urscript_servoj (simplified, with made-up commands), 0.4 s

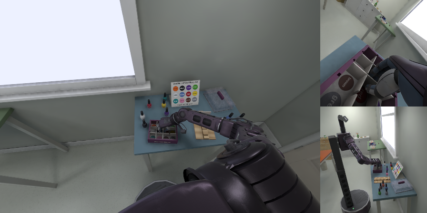R joints 13 50 -42 87 89 -40 -61, 405 -204 32, 4 9 -100, 48 87 9, 11, tips 13 27 104, 20 51 105, 5 51 105, -9 35 48, -19 35 44. Torso joints 805. Base. Camera 116 -37 718, 54 -27 -80, -46 -89 0
servoj([0.2267, 0.8693, -0.7261, 1.5138, 1.5480, -0.6997, -1.0677])
rq_move(220)
set_thumb([0.013, 0.027, 0.104])
set_index([0.020, 0.051, 0.105])
set_middle([0.005, 0.051, 0.105])
set_ring([-0.009, 0.035, 0.048])
set_little([-0.019, 0.035, 0.044])
set_torso([0.805])
set_base([0.000, 0.000, 0.0000])

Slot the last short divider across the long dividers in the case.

servoj([0.2274, 0.9336, -0.7147, 1.6217, 1.5116, -0.7044, -0.9486])
rq_move(210)
set_thumb([0.013, 0.026, 0.104])
set_index([0.020, 0.052, 0.105])
set_middle([0.005, 0.053, 0.105])
set_ring([-0.008, 0.034, 0.054])
set_little([-0.018, 0.034, 0.048])
